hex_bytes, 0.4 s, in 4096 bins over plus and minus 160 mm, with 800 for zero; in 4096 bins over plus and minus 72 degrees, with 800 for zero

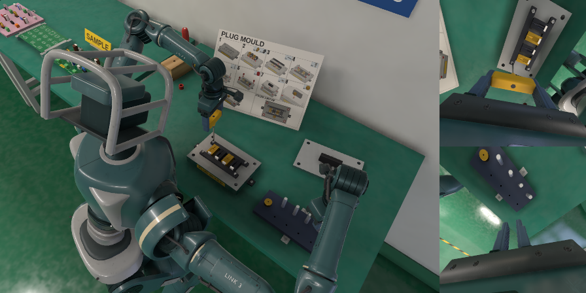R 285 763 341, 0 100 -1, 93 1 36, 16. L -7 782 722, 1 100 -2, -51 -2 -86, 75. Base. Camera 944, 2 79 61, 100 -2 0

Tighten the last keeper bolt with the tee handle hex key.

800800800800800800DAE80681E80C80E8062D766C800800800
